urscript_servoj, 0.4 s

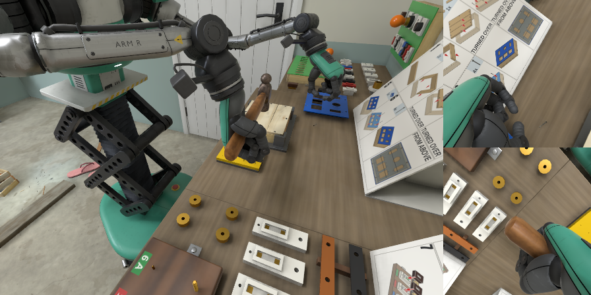R joints 96 50 -91 102 66 -71 -126, 619 -198 938, 90 4 -43, -43 -3 -90, 0, tips 19 65 97, 20 42 63, 6 42 64, -11 38 61, -21 34 59. L joints 62 21 -29 66 44 -72 -15, 691 179 890, 4 4 -100, -86 51 -1, 5, tips 17 -33 106, 18 -62 108, 7 -43 74, -9 -41 66, -22 -39 59. Torso joints 225. Base. Camera 645 -493 1185, -31 72 -62, 92 38 -2
servoj([1.6816, 0.8755, -1.5947, 1.7813, 1.1471, -1.2313, -2.2071]) # right
rq_move(255) # right
set_thumb([0.019, 0.065, 0.097]) # right
set_index([0.020, 0.042, 0.063]) # right
set_middle([0.006, 0.042, 0.064]) # right
set_ring([-0.011, 0.038, 0.061]) # right
set_little([-0.021, 0.034, 0.059]) # right
servoj([1.0895, 0.3672, -0.5114, 1.1576, 0.7724, -1.2580, -0.2584]) # left
rq_move(243) # left
set_thumb([0.017, -0.033, 0.106]) # left
set_index([0.018, -0.062, 0.108]) # left
set_middle([0.007, -0.043, 0.074]) # left
set_ring([-0.009, -0.041, 0.066]) # left
set_little([-0.022, -0.039, 0.059]) # left
set_torso([0.225])
set_base([0.000, 0.000, 0.0000])

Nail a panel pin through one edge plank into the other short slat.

servoj([1.6789, 0.8850, -1.5844, 1.7794, 1.1748, -1.2207, -2.2176]) # right
set_thumb([0.025, 0.081, 0.073]) # right
set_index([0.019, 0.041, 0.061]) # right
set_middle([0.006, 0.042, 0.062]) # right
set_ring([-0.012, 0.039, 0.057]) # right
set_little([-0.020, 0.035, 0.052]) # right
servoj([1.0575, 0.3151, -0.5096, 0.9926, 0.7775, -1.1335, -0.3105]) # left
set_ring([-0.010, -0.041, 0.065]) # left
set_little([-0.021, -0.039, 0.059]) # left
set_base([0.000, 0.000, 0.0001])
